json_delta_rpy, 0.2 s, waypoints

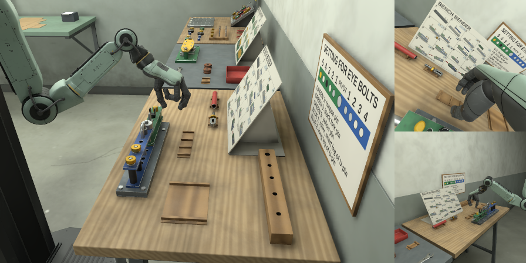R 513 180 139, 5 0 -100, 100 -4 5, 41, tips 20 26 149, 30 86 150, 8 87 150, -13 48 79. Base. Camera 726 -834 626, -11 86 -50, 99 12 -1

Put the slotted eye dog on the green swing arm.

{"arm": {"position": {"x": 14.4, "y": 10.4, "z": -6.1}, "rotation": {"roll": 0.5, "pitch": -2.0, "yaw": -2.1}, "grip": 0.33, "thumb": {"thumb_x": 0.0, "thumb_y": 3.6, "thumb_z": 0.0}, "index": {"index_x": 0.0, "index_y": -2.7, "index_z": 0.0}, "middle": {"middle_x": 0.0, "middle_y": -4.1, "middle_z": 0.0}, "ring": {"ring_x": 0.0, "ring_y": 0.0, "ring_z": 0.1}}}
